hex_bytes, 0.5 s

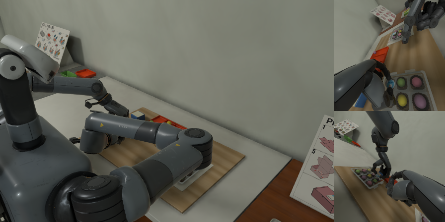R -209 662 919, 6 91 40, 32 -40 86, 0, tips 35 77 94, 30 110 120, 6 40 64, -13 38 59. L -215 704 1088, -1 100 0, -99 -1 14, 9, tips 17 -28 107, 25 -63 109, 6 -44 69, -13 -42 61. Camera 750, 0 49 87, 100 1 0

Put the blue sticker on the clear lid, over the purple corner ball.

800800800800800800FFF8008008008008008008008008008008008007F37F8824800800800ED9800800800800800800800800800800800800
